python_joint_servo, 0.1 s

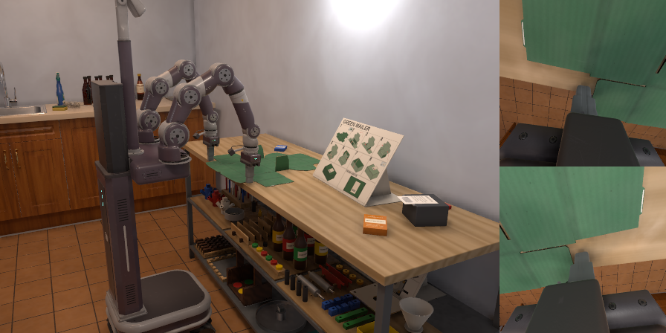R joints 4 23 27 108 0 24 -4, 390 -212 16, -5 0 -100, 0 -100 0, 0. L joints 4 23 28 108 0 23 -5, 391 213 15, -3 0 -100, 0 -100 0, 0. Torso joints 633. Base. Camera -478 -1796 602, 46 84 -28, 88 -48 -1
right.servo_j([0.071, 0.403, 0.466, 1.891, -0.001, 0.425, -0.069])
right.gripper.move(0.000)
left.servo_j([0.073, 0.394, 0.481, 1.894, 0.001, 0.399, -0.079])
left.gripper.move(0.000)
torso.move(0.633)
base.move(0.000, 0.000, 0.000)

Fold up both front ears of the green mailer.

right.servo_j([0.069, 0.408, 0.470, 1.890, -0.001, 0.417, -0.067])
left.servo_j([0.073, 0.398, 0.485, 1.893, 0.001, 0.391, -0.079])
